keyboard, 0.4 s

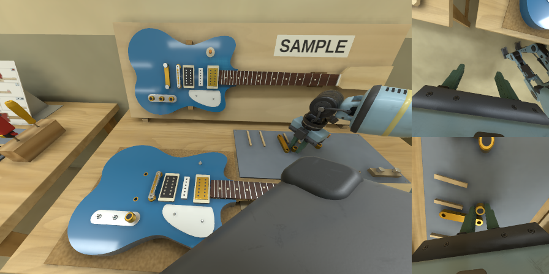R 375 437 374, 0 100 0, 45 -1 -89, 21. L -465 273 -92, 0 100 -1, 100 0 -8, 70. Base. Head -32 45. Camera 1304, 0 71 71, 100 0 0

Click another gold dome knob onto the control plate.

R> a2 r39 s1 x10 L> x1
